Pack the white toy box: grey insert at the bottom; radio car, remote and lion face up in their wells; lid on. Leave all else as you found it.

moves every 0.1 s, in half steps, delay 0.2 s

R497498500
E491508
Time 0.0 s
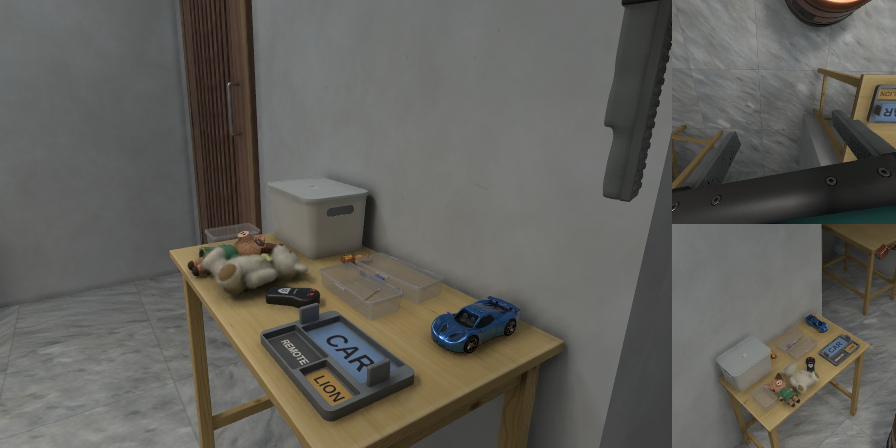C516 R542508283500600500428500569110

E468527
R497496500 E435555
E400584
E373608
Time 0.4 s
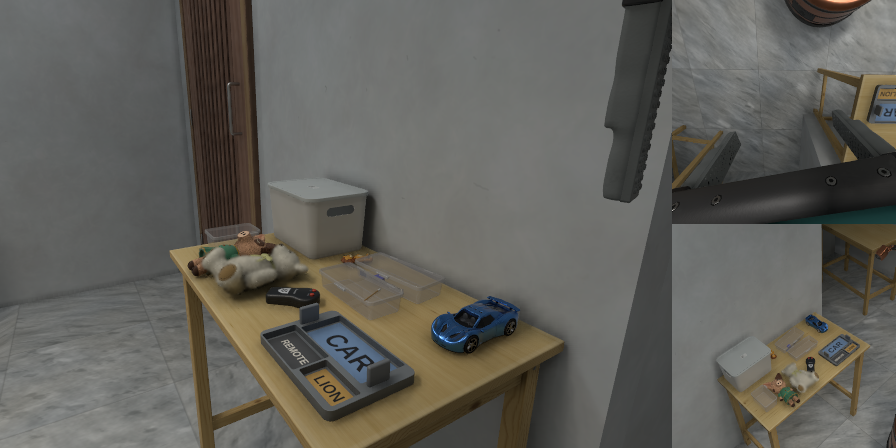C516 R542509283500600500428500569110

E357622
E356623
E369612
E395589
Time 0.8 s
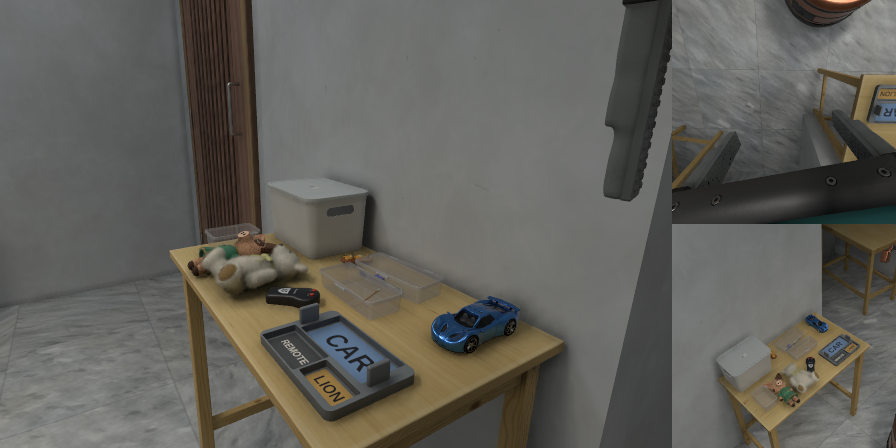C516 R542508283500600500428500569110

E432558
hold
hold
hold
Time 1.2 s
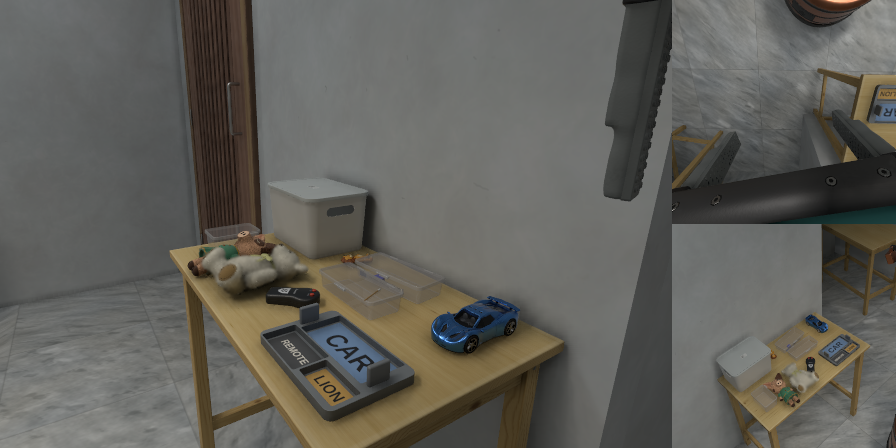C516 R542508283500600500428500569110

hold
hold
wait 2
B502500504
B505501514
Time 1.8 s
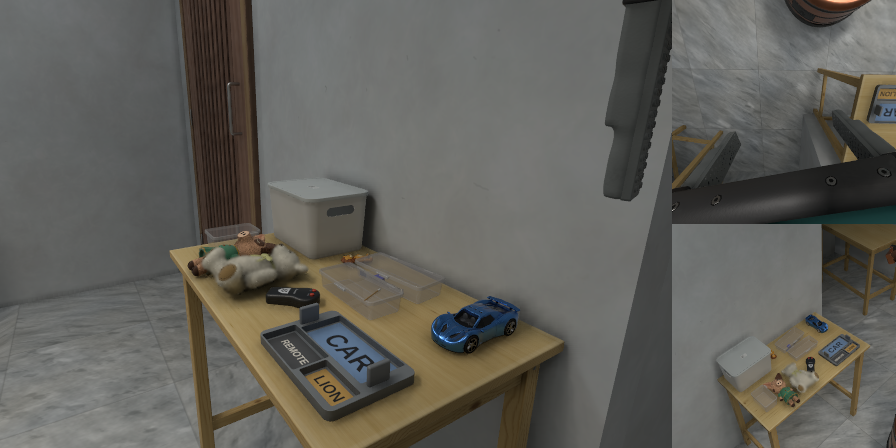C516 R542508283500600500428500569110

B510502527
B515503539
B520504549
B524504559
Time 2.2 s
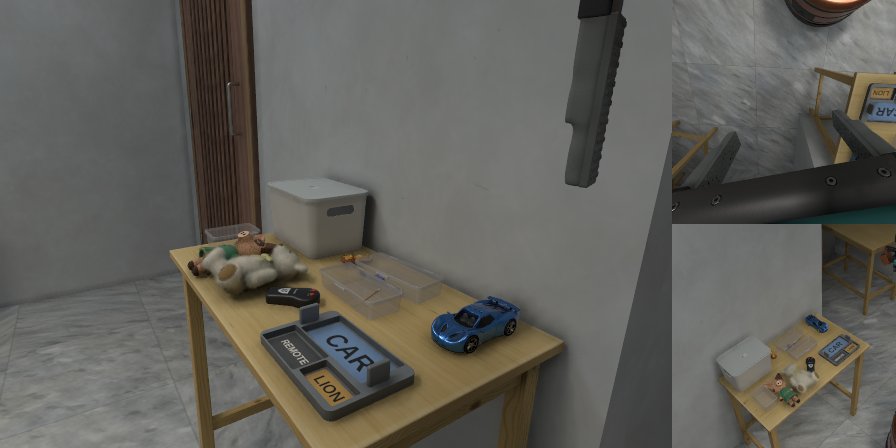C516 R542508293500600500424500565110

B527505568
B529506575
B531507580
B532507583
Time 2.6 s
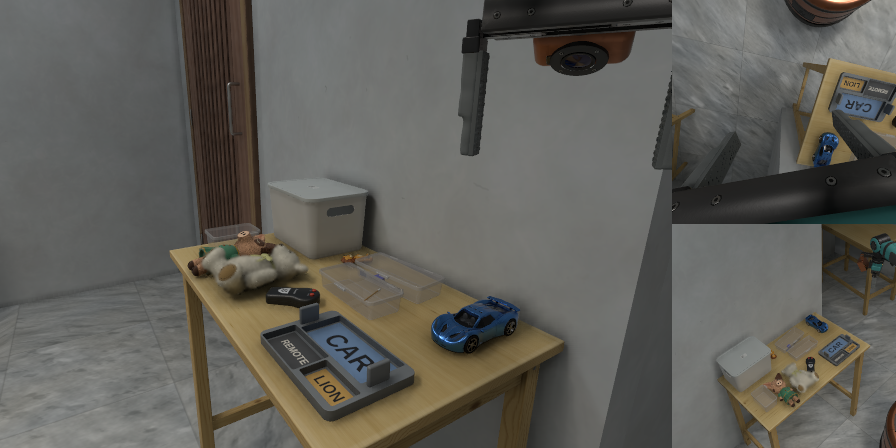C516 R539508329500600500414500551110

B532508584
B532508583
B531507581
B530506576
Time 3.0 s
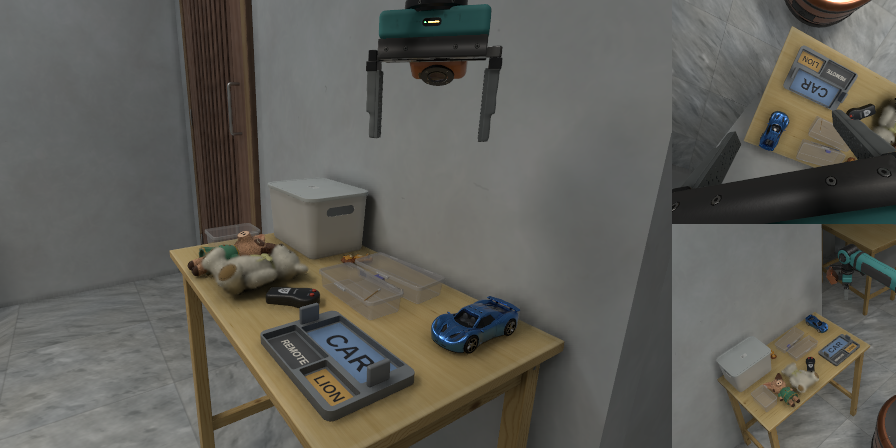C516 R524508375500600500405500530110

B527506570
B524505561
B520504552
B516503541
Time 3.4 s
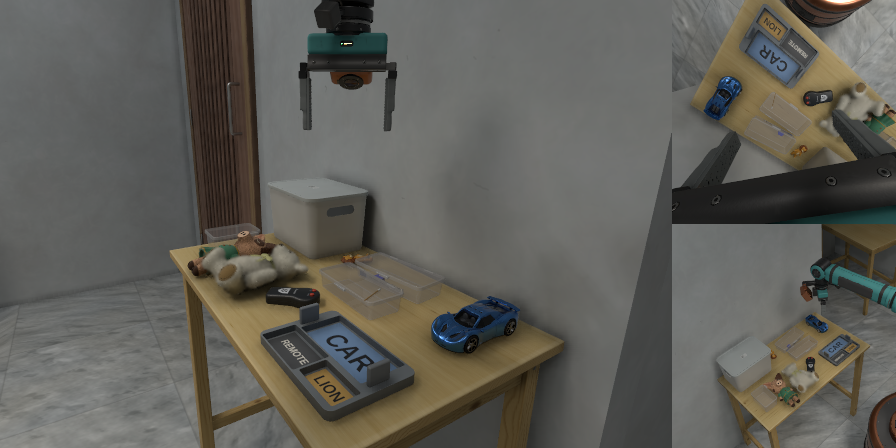C516 R502508413500600500400500510110

B511502529
B506501517
hold
hold
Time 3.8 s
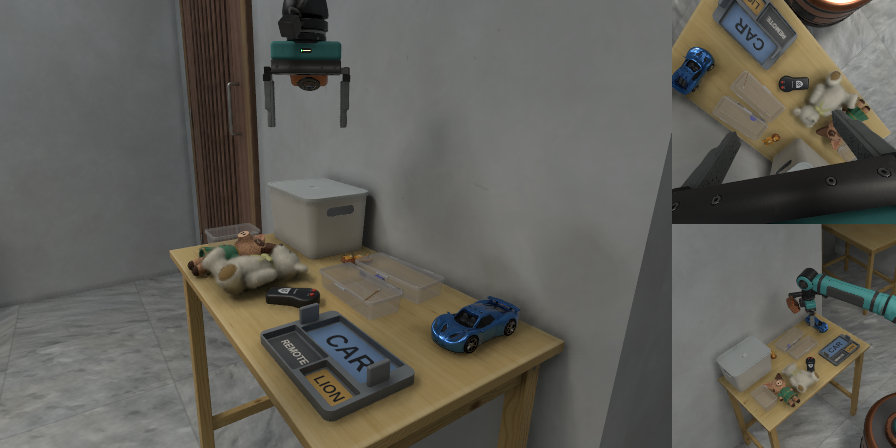C516 R488508431500600500400500499110

hold
hold
hold
R488512520500500500460
R479528542502500498460
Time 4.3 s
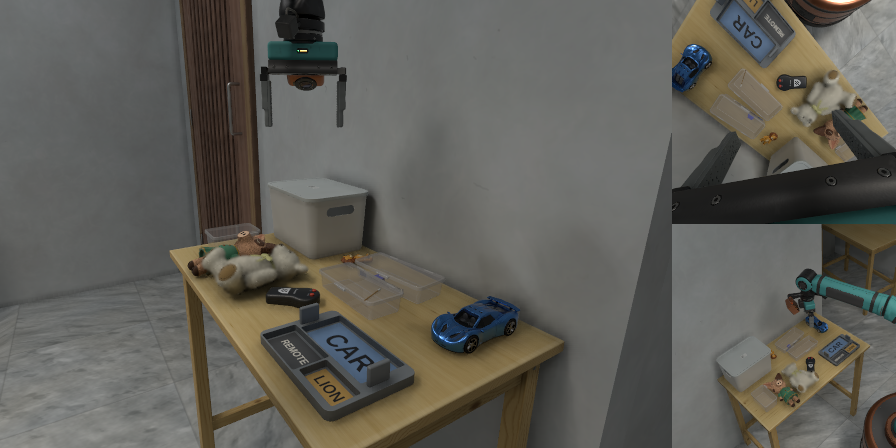C516 R487508431500600500400500498110

R465548569504496492460
R457560585510494484460
R452564593516490474460
R451562591521486467479
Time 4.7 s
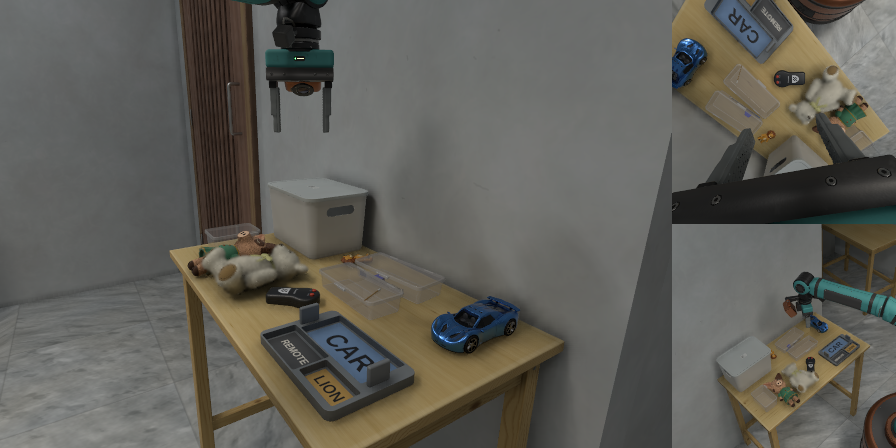C516 R485512436501600501400501498068

R455556584522484461500
R458550578522484457500
R461544571523484456500
R462542567522484456500
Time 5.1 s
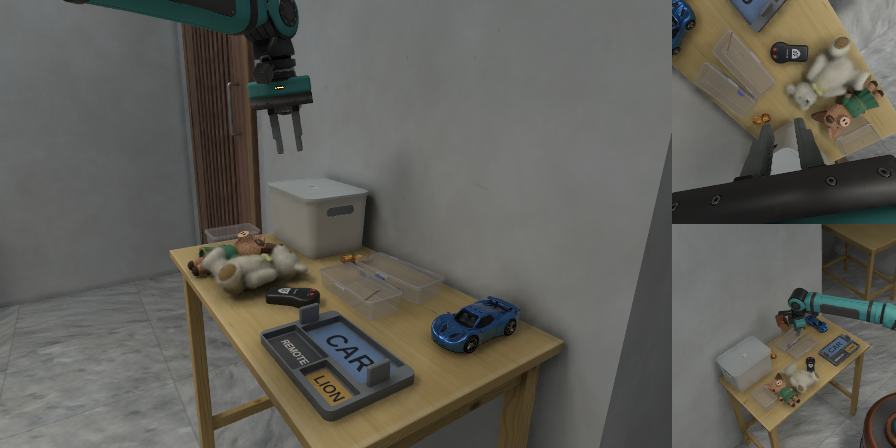C516 R478522450515598509402516493025

R461538564523484456500
R462536562521484456500
R464536562520484454500
R463536559519484454500
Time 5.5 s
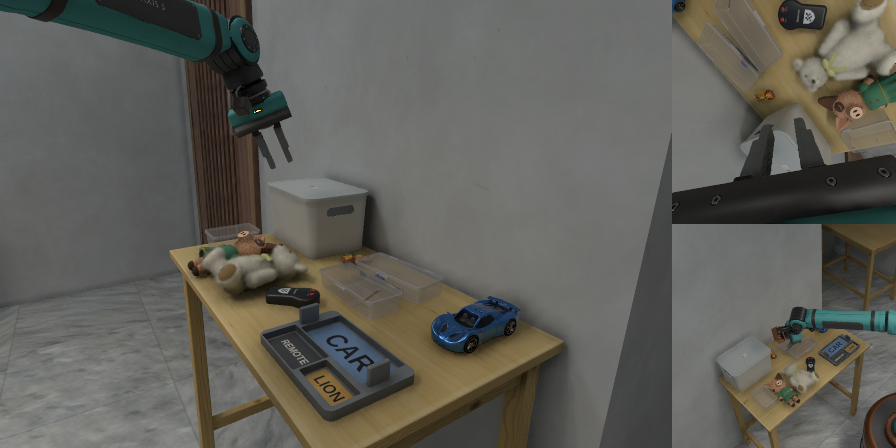C516 R473529461536591522409539488025

R463534559517486452500
R462532559518486454500
R463532558517488452500
R463532558517488454500
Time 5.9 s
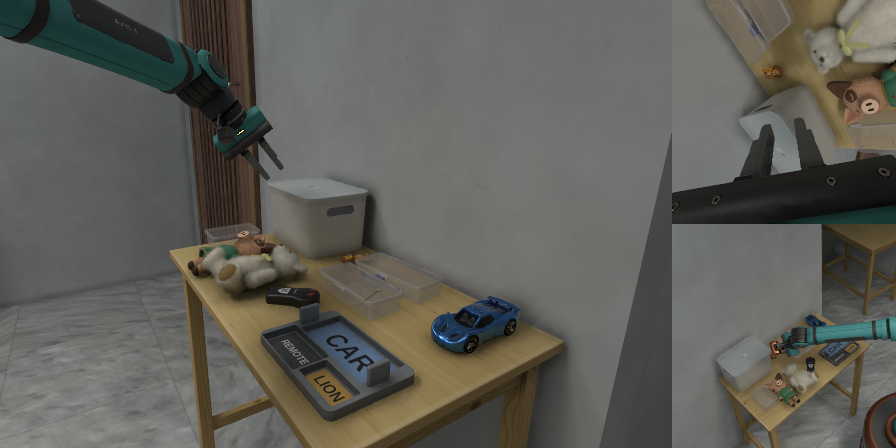C516 R467535471554577533422561486025

R462532558515488452500
R462532560516490452500
R463530560514490452500
R465530560514492452500
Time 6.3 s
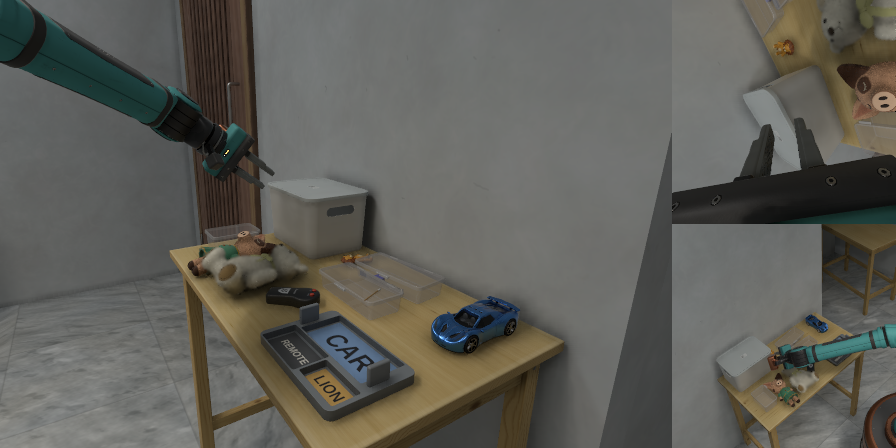C516 R462541480569558543441579488025

R467530560512492452500
R468528563513494450500
R473528568513494450500
R481528572513494452500
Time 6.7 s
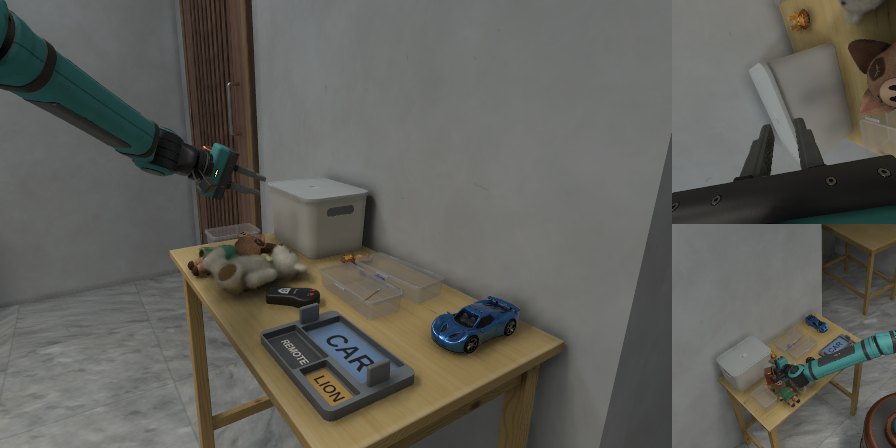C516 R457546489579536549463593492025

R499524574511496455500
R516522572509498463500
R534514562507500473500
R545506549505500483500
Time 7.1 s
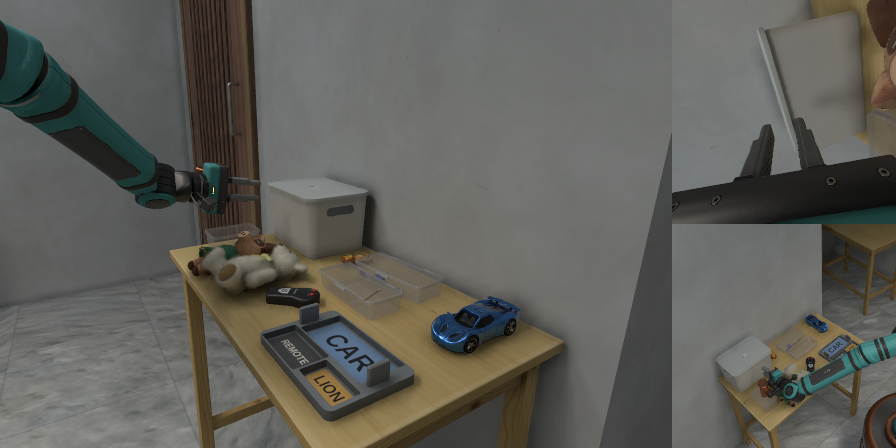C516 R454551500584512553488599497025

R536500532
hold
hold
hold
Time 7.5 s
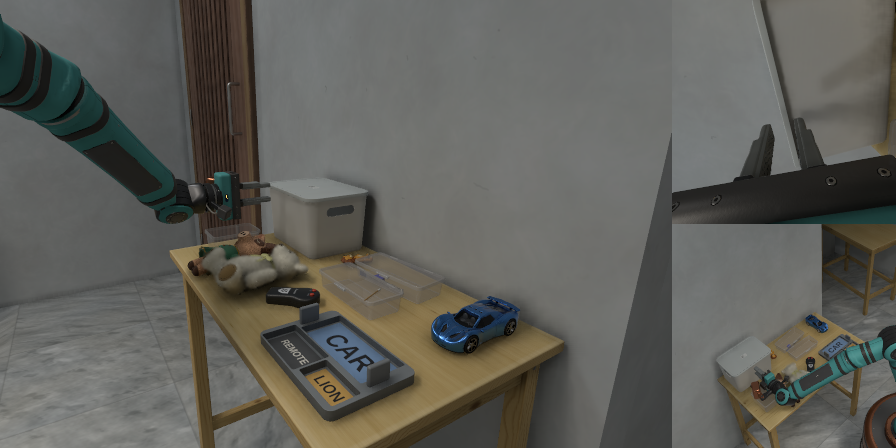C516 R459553509585500553500600500025

hold
R500498498
hold
R500496496
hold
R498494496
hold
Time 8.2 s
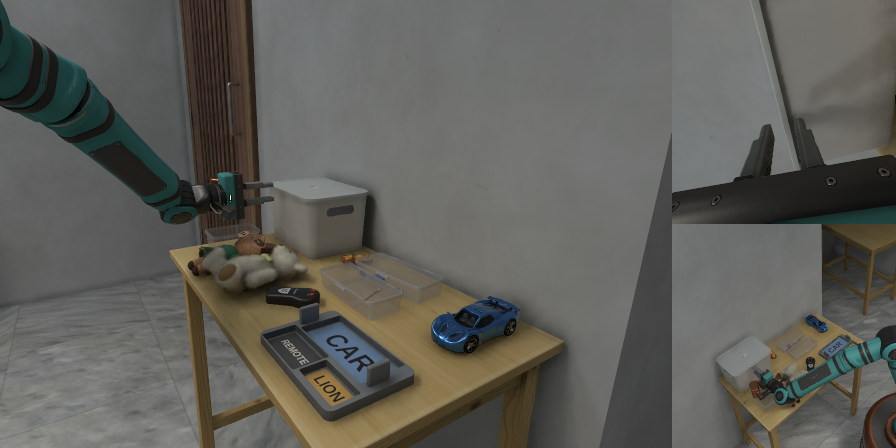C516 R460553510585500553500600500025

hold
R509496504
R519496509
R529496513
R529496516
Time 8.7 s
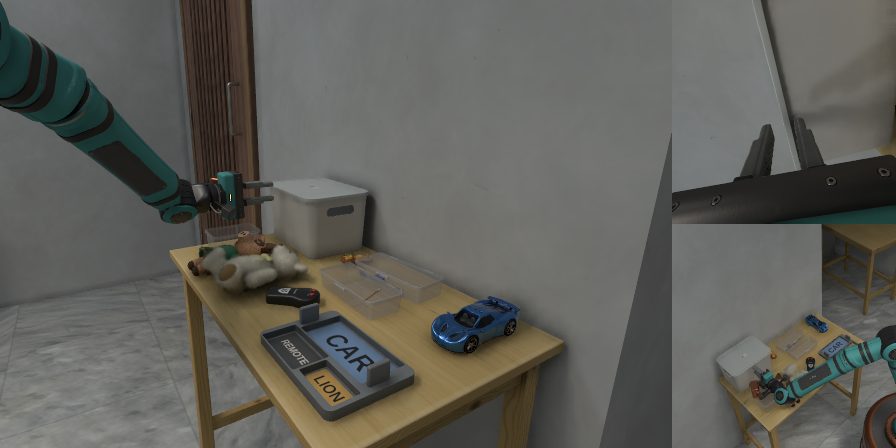C516 R461552510585500553500600500025

R528496514
R522496513
R516496509
hold
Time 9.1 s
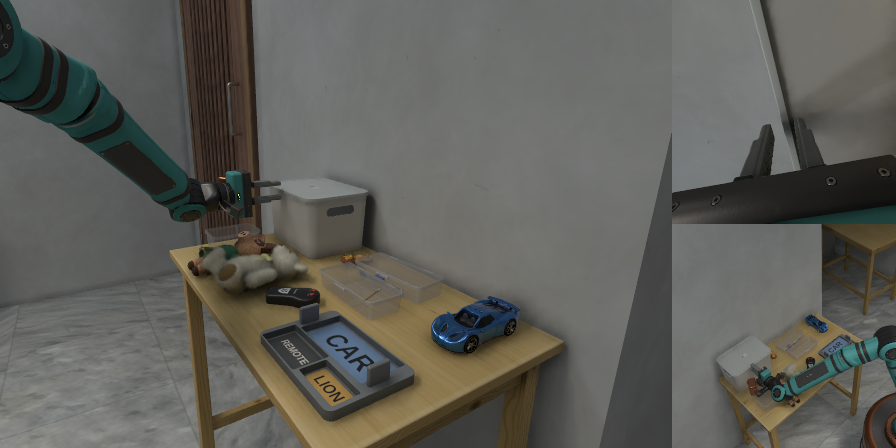C516 R465552513585500553500600500025

hold
hold
R499498498
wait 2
R500498500
R502496500
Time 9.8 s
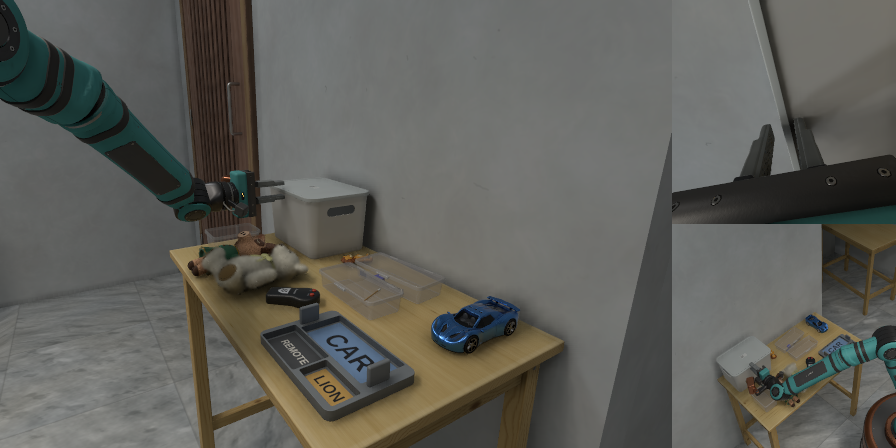C516 R467552514585500553500600500025

hold
R502496500
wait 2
R499496498500498500474
hold
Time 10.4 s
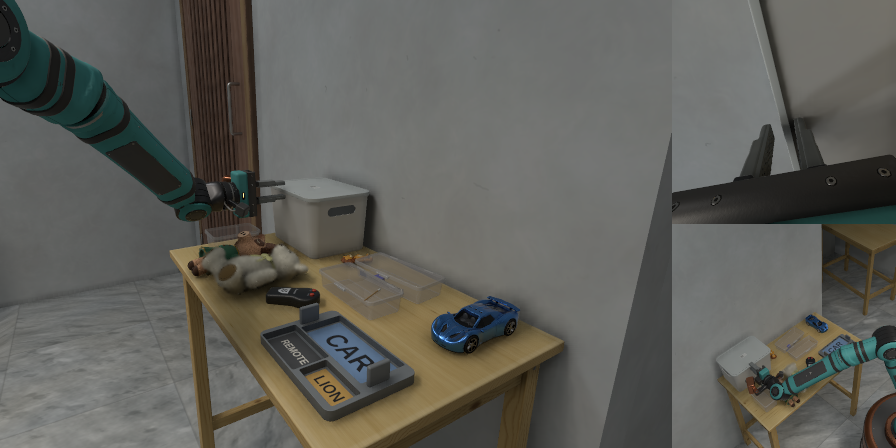C516 R467552514585500553500600500025

hold
hold
hold
hold
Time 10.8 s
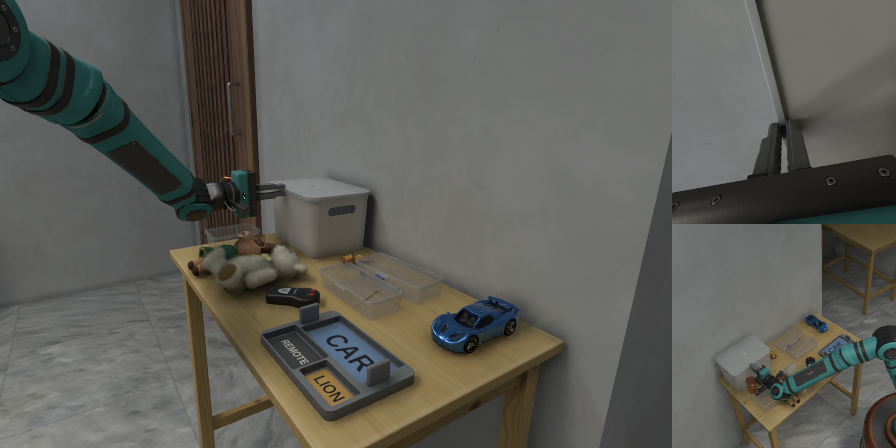C516 R467552514584500554500600500008

hold
hold
R496496499
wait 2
R494470496502500496500
R489446489505500493500
R478420470508500490500
R458414452509500488500
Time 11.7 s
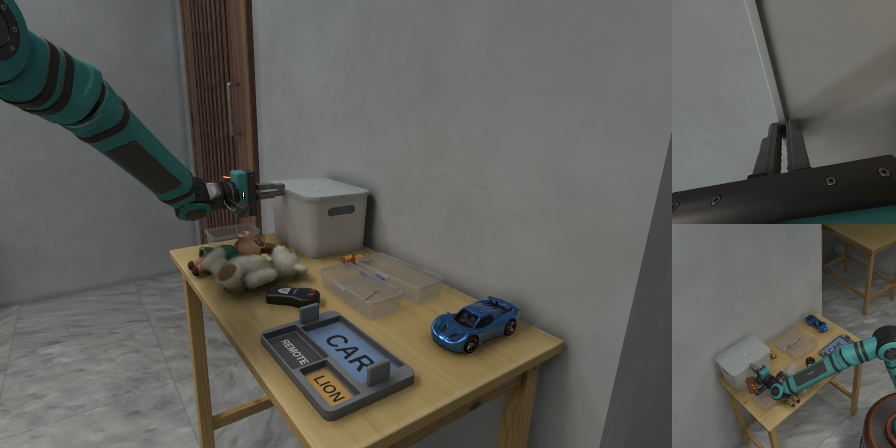C516 R467551514584500554500600500008

R442434428507500490500
R429460407
R422482394
R419496388
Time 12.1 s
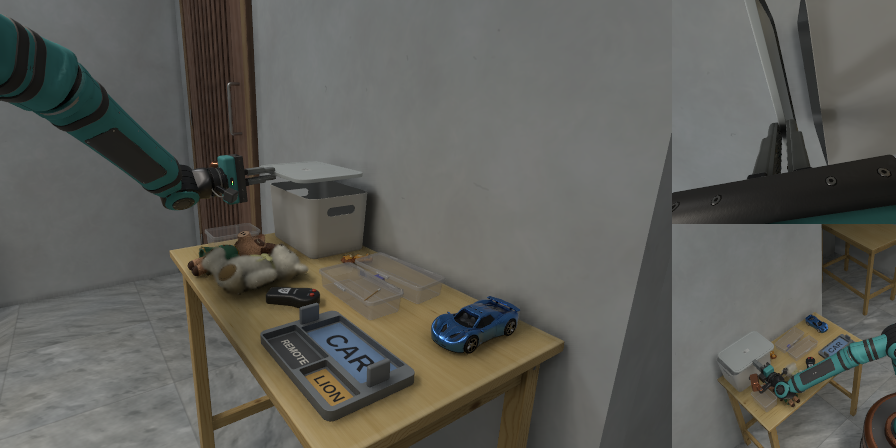C516 R461540507584493554506600504008

R419498387
R419500384
R419500385
R419502383
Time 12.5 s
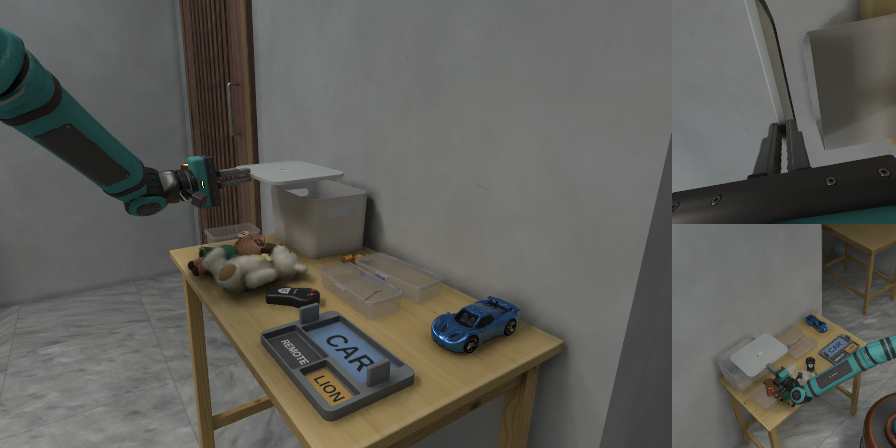C516 R449539490584492554507600504008

R419506387
R423518390
R435546407
R450578427
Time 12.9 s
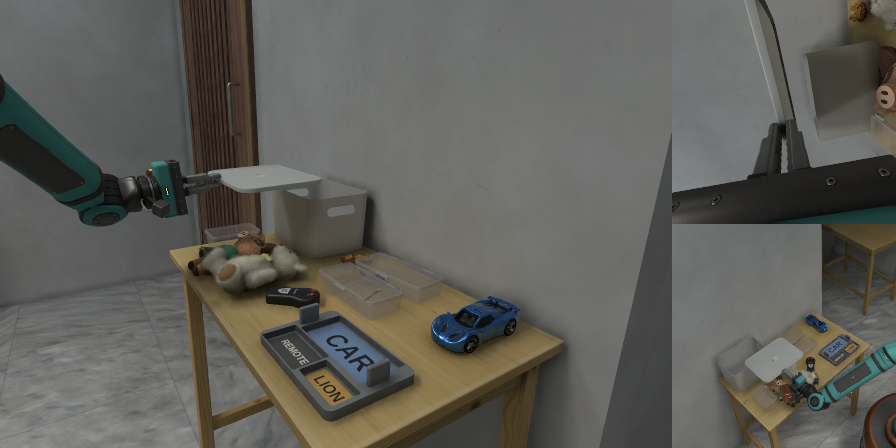C516 R436540473584492554506600504008

R470608455
R484626477
R494626491
R498616496
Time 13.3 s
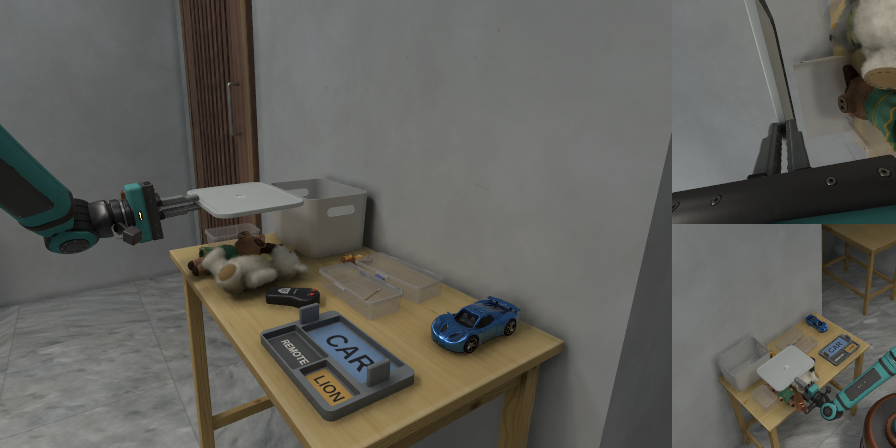C516 R428551462584492554506600504008

R499592497
R501568498
R501540498
hold
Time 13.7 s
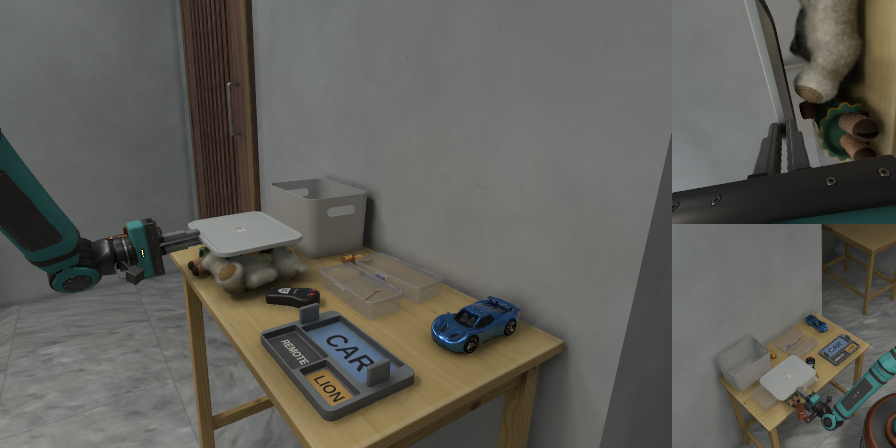C516 R428569461584492554507600504008

hold
hold
hold
hold
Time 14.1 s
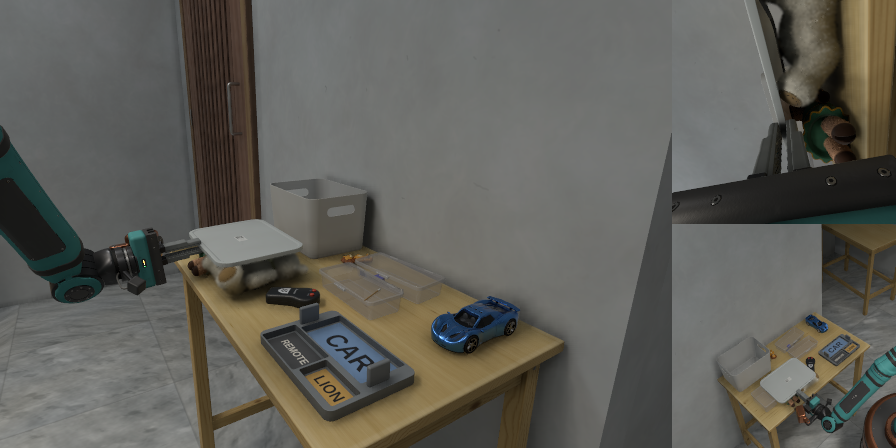C516 R428573461584492554506600504008

hold
R501498498
R501500498
hold
hold
R501498498
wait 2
R501498498500500500518
hold
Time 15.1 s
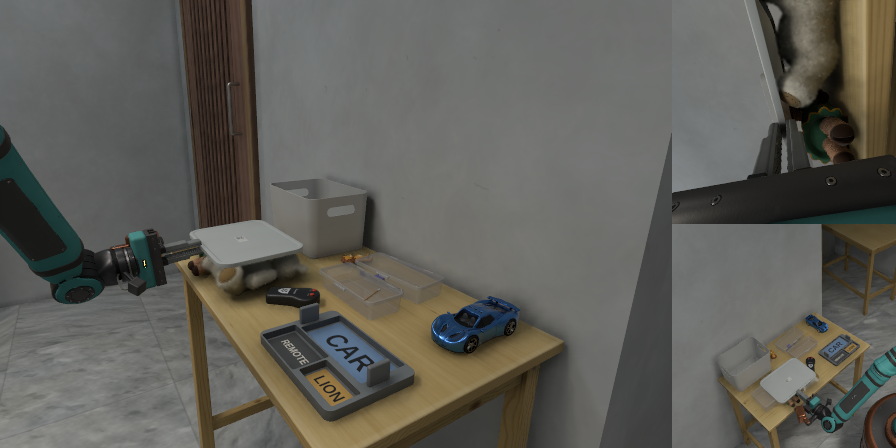C516 R428573461584492554506600504008

hold
hold
hold
hold
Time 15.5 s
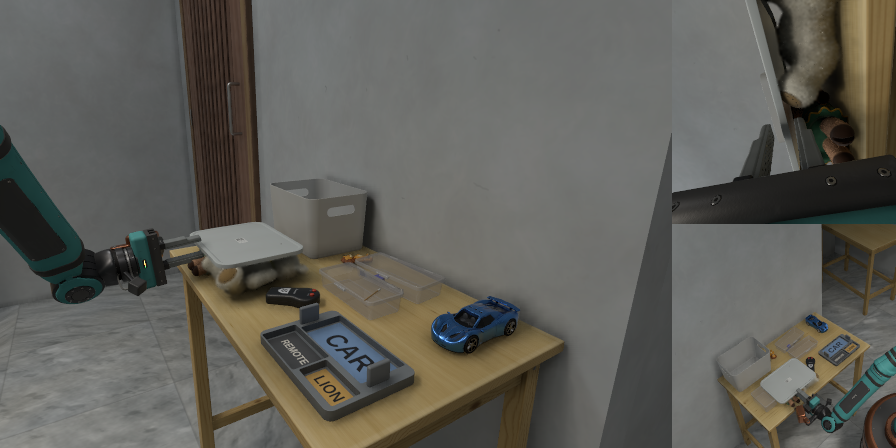C516 R428573461584492554506600504026

R475500484
R454502468
R444500450498500503500
R453498439494500510500
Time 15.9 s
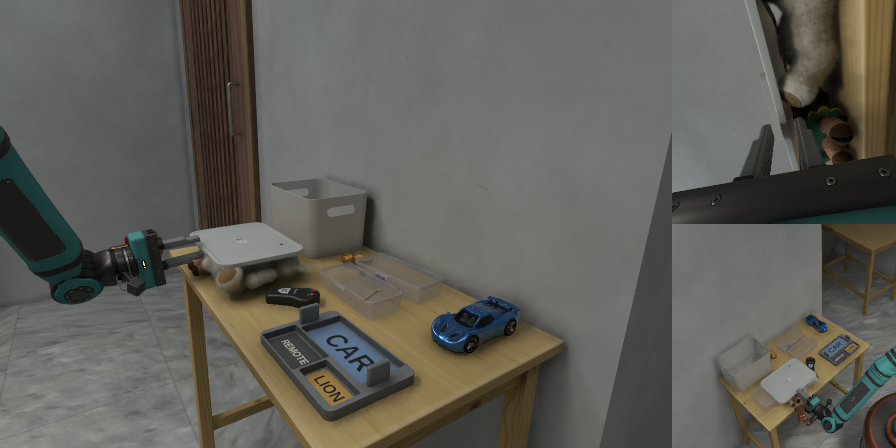C516 R427573461584492554506600504026

R480494431488500519500
R508490425483498527500
R538486423480498537500
R560482422476498543500
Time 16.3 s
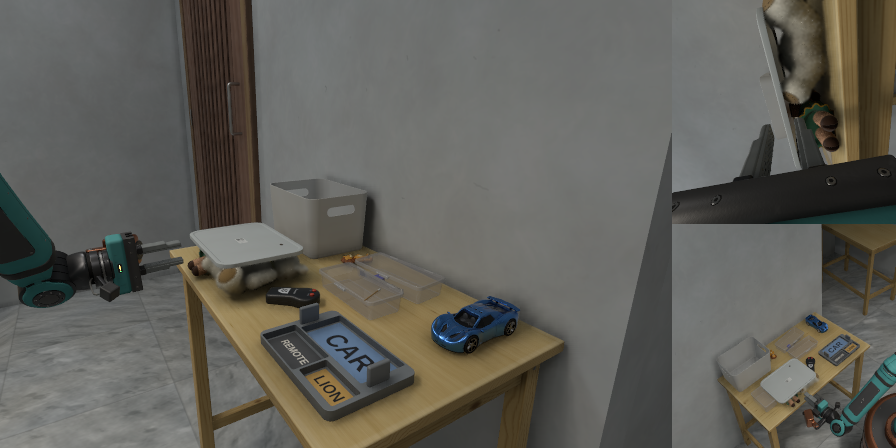C516 R420573452584499554501600500026

R577482421473498545500
R586482421473498547500
R591482420474498547500
R593482421473498547500
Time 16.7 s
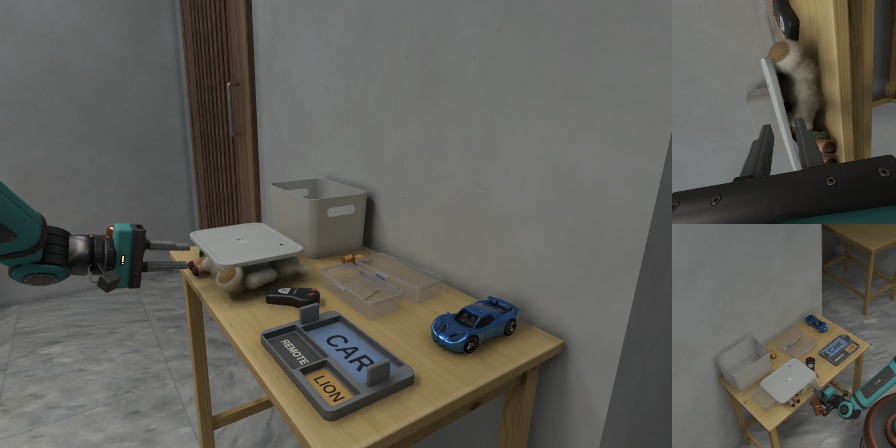C516 R430571440582523553480597488026

R593482421474498547500
R592480423475498545500
R588480425476498544500
R586480428477498542500
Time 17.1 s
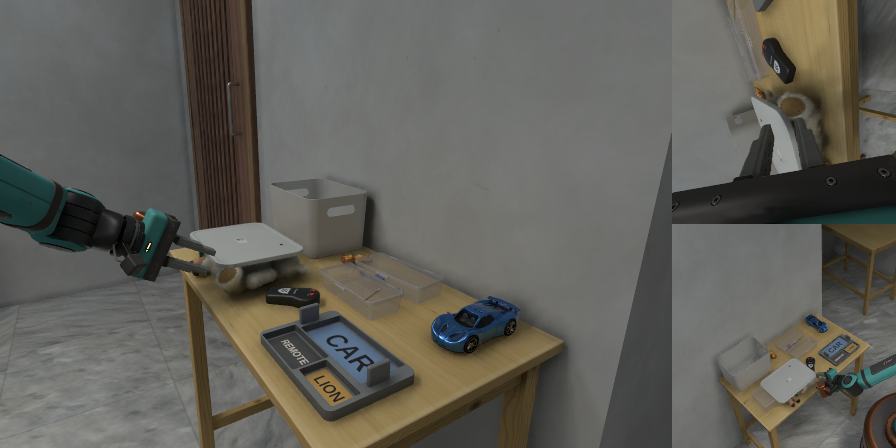C516 R444569428572551548457586474026

R585480430478498540500
R585482430478498540500
R586482428476498539500
R587482426475498541500
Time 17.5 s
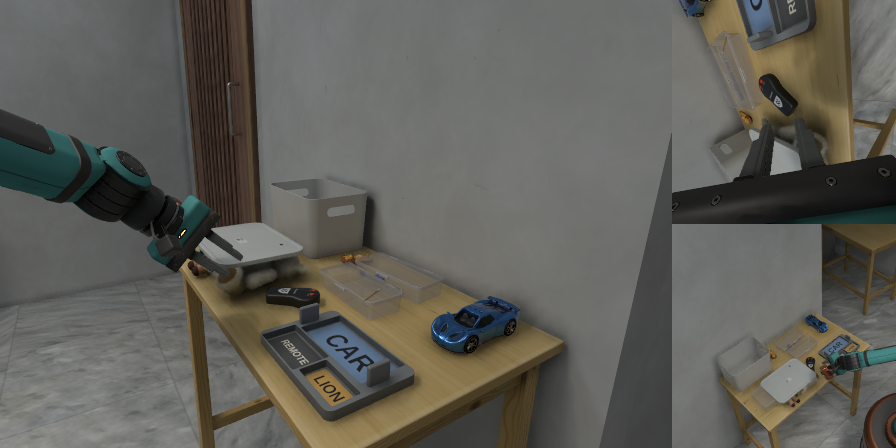C516 R458567417558571541439571463026

R591484424473498544500
R593484421472498546500
R594486419472498546500
R592488418472498546500
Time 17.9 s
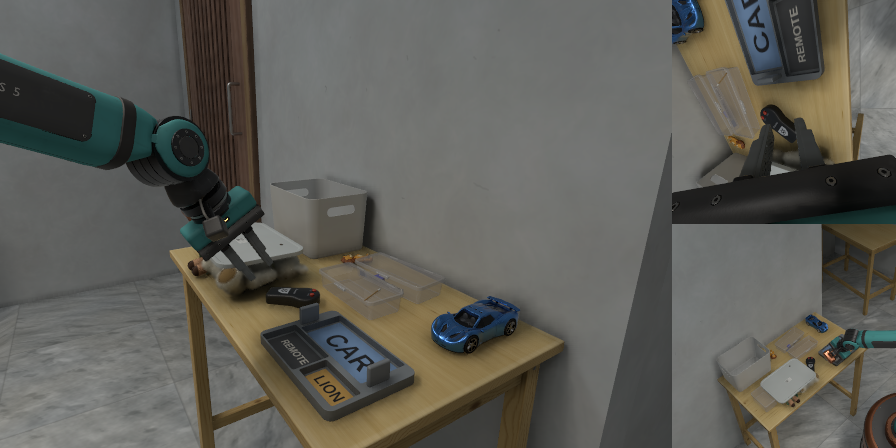C516 R472564405540586531426550455026

R593494419472498546500
R590506419471498546500
R583520427472500541500
R567538438476500534500
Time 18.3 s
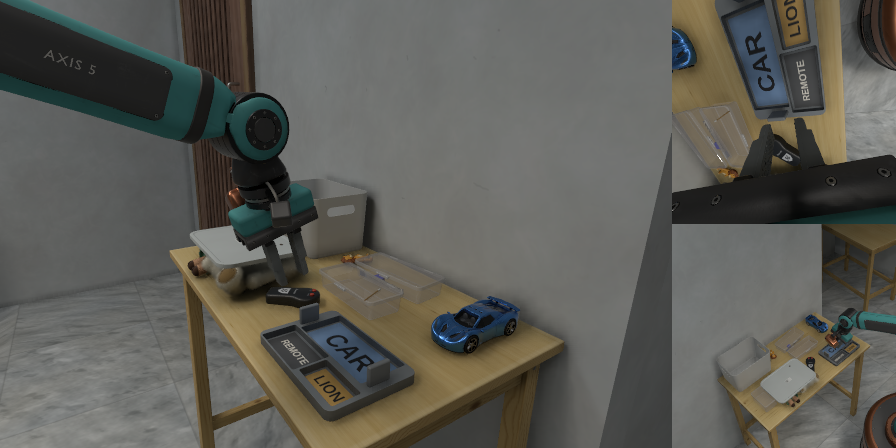C516 R486562393518597518418525449026

R549554455481500526500
R527564472
R511560486492500509500
R502542494
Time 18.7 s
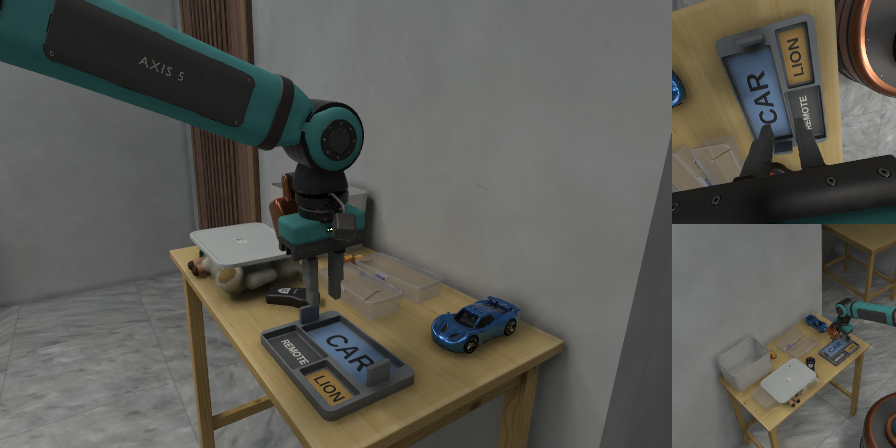C516 R497568384500600507416503447026

hold
hold
hold
hold
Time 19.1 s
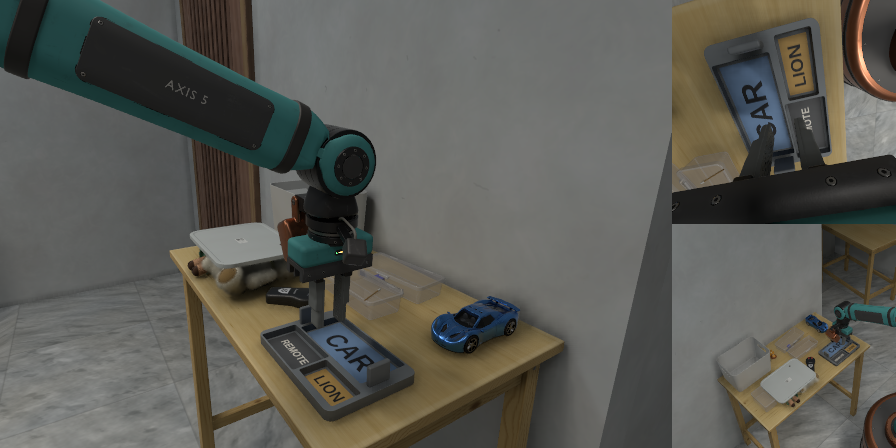C516 R498575383497600505415500447026

hold
hold
hold
R497498498
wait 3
R497512501501500498504
R496526502
R494542501
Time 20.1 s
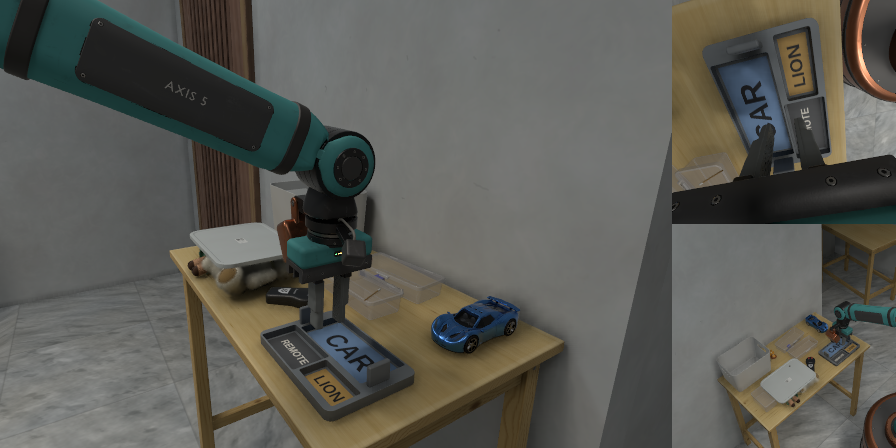C516 R498575383497600504415500447026

R496548502
R496552502
R496552502
R496546500
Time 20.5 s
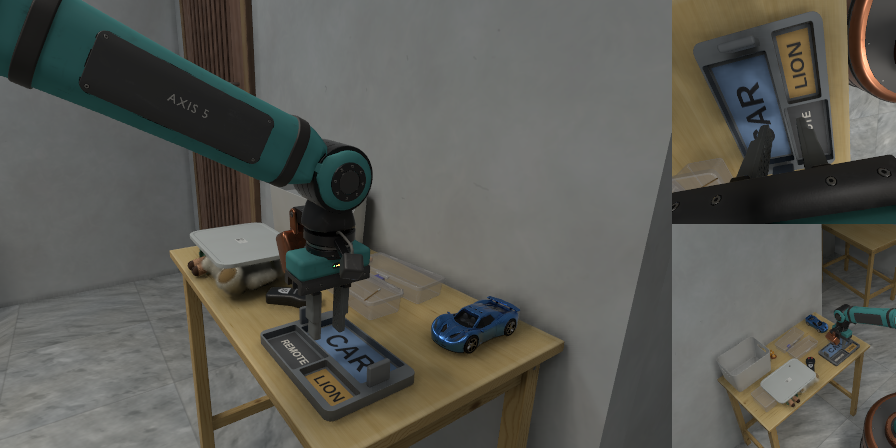C516 R498580384497600505415500447030

R497536501
R497522498
R498512499
hold
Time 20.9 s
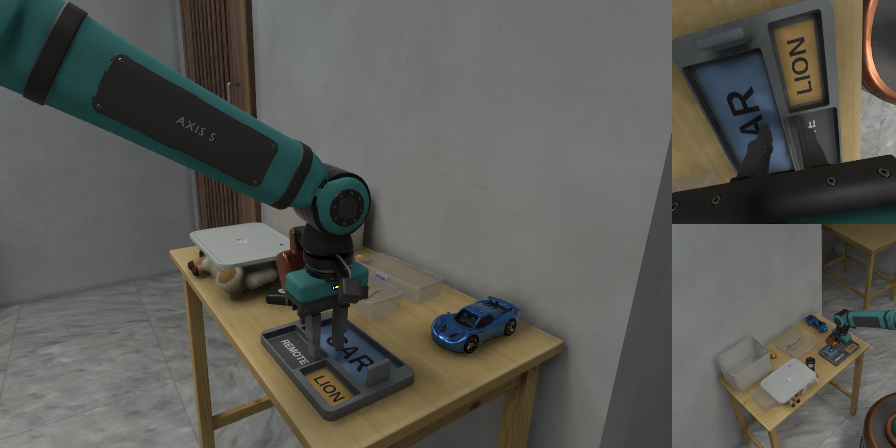C516 R497588384497600505415500447030

hold
hold
hold
R498496499500500500470
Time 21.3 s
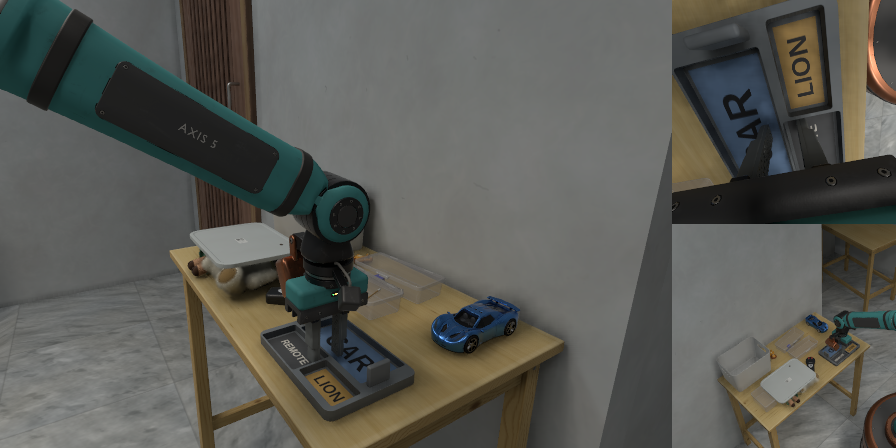C516 R497590384498600505415500447030

hold
hold
hold
hold
hold
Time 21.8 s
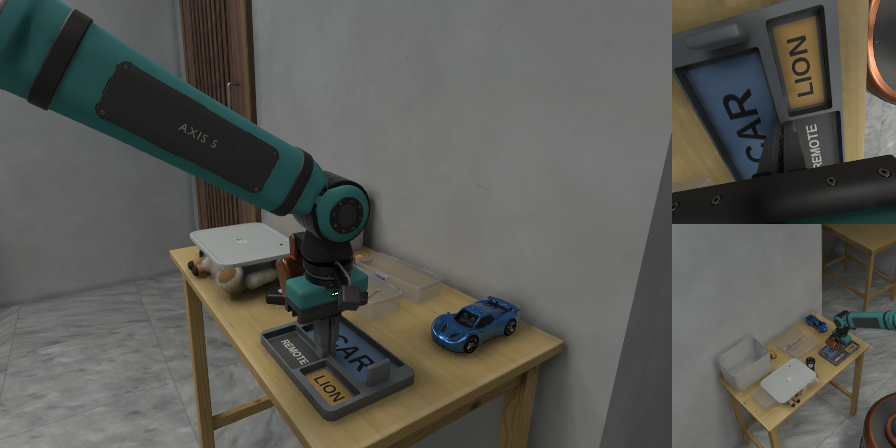C516 R497590384497600505415500447002

R498472499
R499444502
R499414521
R496398544
R494396577
